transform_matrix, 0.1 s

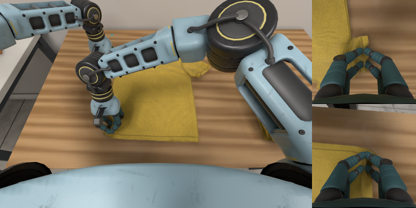R 276 158 27, -36 3 -93, -5 100 5, 0, tips 18 -2 131, 19 7 133, -19 8 132, -19 -7 131. L 573 219 30, 2 0 -100, 4 100 0, 0, tips 18 6 132, 19 -9 132, -19 -7 131, -19 8 132. Base. Head 0 62. Camera 119 2 493, 47 0 -88, 0 -100 0
right matrix: -0.933 -0.053 -0.356 0.276 -0.066 0.997 0.026 0.158 0.354 0.048 -0.934 0.027; gripper: 0.000; thumb: 0.018 -0.002 0.131; index: 0.019 0.007 0.133; middle: -0.019 0.008 0.132; ring: -0.019 -0.007 0.131
left matrix: -0.999 0.040 0.016 0.573 0.040 0.999 0.001 0.219 -0.016 0.002 -1.000 0.030; gripper: 0.000; thumb: 0.018 0.006 0.132; index: 0.019 -0.009 0.132; middle: -0.019 -0.007 0.131; ring: -0.019 0.008 0.132
base: 0.000 0.000 0.000
head: 0.001 1.082

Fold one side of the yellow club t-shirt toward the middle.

right matrix: -0.933 -0.053 -0.357 0.276 -0.075 0.996 0.049 0.154 0.353 0.073 -0.933 0.037; thumb: 0.018 0.025 0.112; index: 0.019 -0.035 0.099; middle: -0.019 -0.032 0.101; ring: -0.019 0.029 0.102
left matrix: -0.998 0.050 0.034 0.572 0.050 0.999 0.000 0.206 -0.034 0.002 -0.999 0.054; thumb: 0.018 -0.023 0.112; index: 0.019 0.033 0.100; middle: -0.019 0.031 0.102; ring: -0.019 -0.033 0.101
